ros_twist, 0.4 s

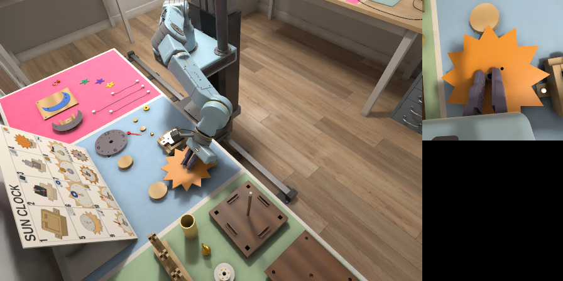R 496 624 847, 70 -2 -71, -2 -100 0, 12. Base. Camera 693 1044 1525, -36 -50 -79, -76 65 -6

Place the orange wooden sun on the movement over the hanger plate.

twist: {linear: {x: -0.023, y: -0.103, z: 0.101}, angular: {x: -0.04, y: 0.17, z: 0.90}}
gripper: {position: 0.000}
cmd_vel: {linear: {x: 0.000, y: 0.000}, angular: {z: 0.000}}
